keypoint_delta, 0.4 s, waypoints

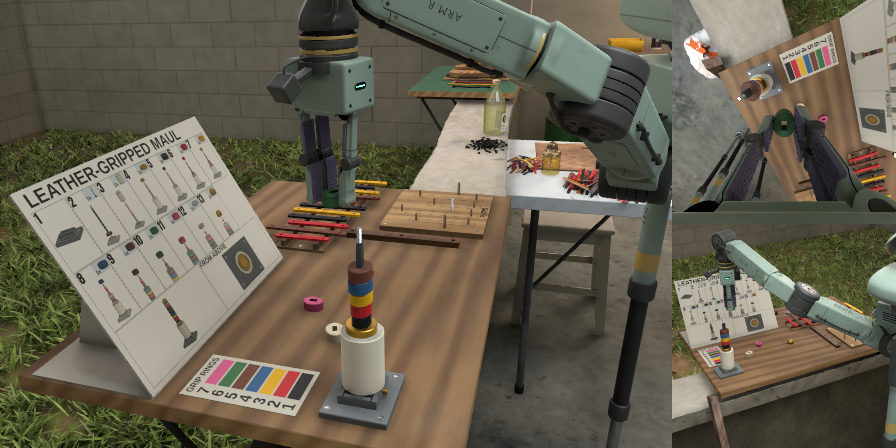R -11 233 680, 0 100 0, -76 0 65, 25. Base. Camera 492, -1 38 92, 100 4 0

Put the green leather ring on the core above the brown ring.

R523498448499500515502501482 B500500500
